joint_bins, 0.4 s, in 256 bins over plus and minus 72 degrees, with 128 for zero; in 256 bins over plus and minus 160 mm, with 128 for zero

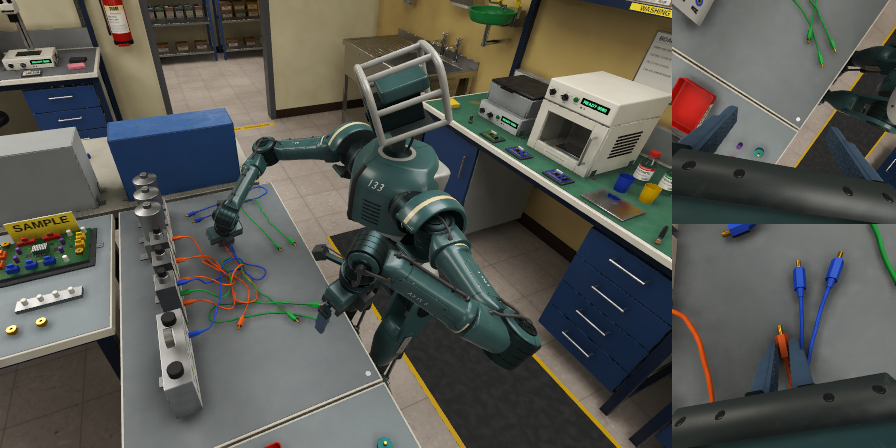R joints 73 43 -95 92 55 -95 133, 491 -319 17, 8 -50 -86, -98 -18 1, 14. L joints 81 83 -50 122 114 -103 -24, 332 316 292, 9 -24 -97, -93 -36 1, 110. Torso joints 456. Base. Camera 573 781 940, -34 -71 -62, -91 41 3

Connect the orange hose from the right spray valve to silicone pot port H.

137 136 133 138 132 121 116 0 128 128 128 128 128 128 128 255 128 128 128 128
